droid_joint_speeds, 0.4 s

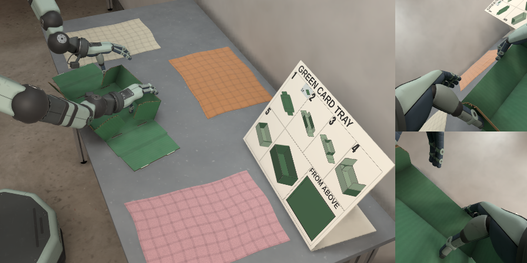R joints 66 27 60 71 -29 23 -83, 629 -63 38, 48 34 -81, 79 24 57, 81, tips 13 -9 102, 18 91 103, 4 90 106, -10 91 102. L joints 85 25 53 99 3 67 -45, 582 78 89, 47 -11 -87, -88 -11 -46, 81, tips 12 12 103, 18 -89 104, 3 -89 105, -11 -90 102. Torso joints 794. Base. Camera 413 -1219 982, 25 69 -68, 95 -32 2

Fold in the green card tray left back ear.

[-0.01, -0.01, 0.00, -0.01, -0.01, 0.00, 0.00, 0.00, 0.000, 0.000, 0.000, 0.000, 0.000, 0.000, 0.000, 0.000, 0.000, 0.000, 0.000, 0.000, -0.09, -0.19, 0.08, -0.28, 0.05, 0.00, -0.01, 0.00, 0.000, 0.000, 0.000, 0.000, 0.000, 0.000, 0.000, 0.000, 0.000, 0.000, 0.000, 0.000, 0.000, 0.000, 0.000, 0.000]
